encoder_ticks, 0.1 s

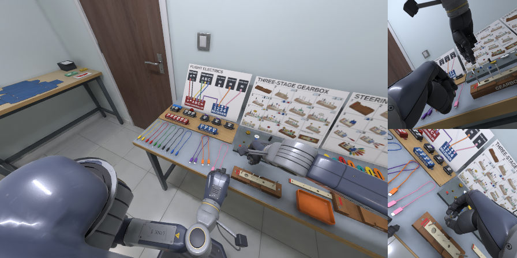R joints 35 86 -90 114 51 -75 68, 464 -55 112, 3 1 -100, 96 27 3, 7, tips 15 36 124, 24 57 125, 5 58 125, -10 43 56, -22 42 51. L joints -74 -18 3 117 -83 -72 86, 373 18 70, 76 -7 -65, -65 -9 -75, 0, tips 21 -44 80, 18 -48 125, 6 -43 74, -10 -40 66, -22 -38 60. Torso joints 508. Base. Camera 106 35 572, 64 31 -70, 43 -90 0
2448,3029,1022,3346,2629,1195,2819,7,15,36,124,24,57,125,5,58,125,-10,43,56,-22,42,51,1204,1847,2079,3378,1109,1224,3028,0,21,-44,80,18,-48,125,6,-43,74,-10,-40,66,-22,-38,60,508,0,0,2048

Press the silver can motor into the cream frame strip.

2449,3013,1006,3393,2598,1148,2887,0,17,53,117,22,47,121,5,49,121,-10,43,56,-21,41,51,1205,1847,2079,3378,1109,1224,3028,0,21,-44,81,17,-49,125,6,-43,75,-10,-41,66,-22,-39,61,508,0,0,2048
